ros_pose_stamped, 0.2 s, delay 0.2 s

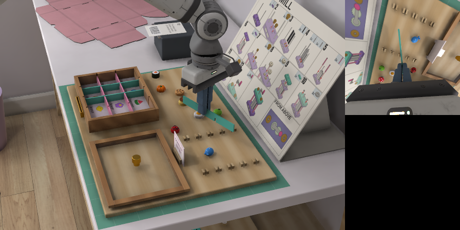R 696 -73 87, -1 2 -100, -91 -41 0, 2. Base. Camera 281 -1076 795, 26 79 -56, 95 -32 -1
pose: {position: {x: 0.6956, y: -0.0734, z: 0.0874}, orientation: {x: -0.840, y: 0.542, z: 0.010, w: 0.005}}
gripper: {position: 0.0022}
base: {forward: 0.0000, left: 0.0000, turn_left: 0.000}

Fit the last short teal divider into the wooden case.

pose: {position: {x: 0.6049, y: 0.0044, z: 0.0879}, orientation: {x: -0.956, y: 0.291, z: 0.027, w: 0.007}}
gripper: {position: 0.0002}
base: {forward: 0.0002, left: 0.0000, turn_left: 0.000}
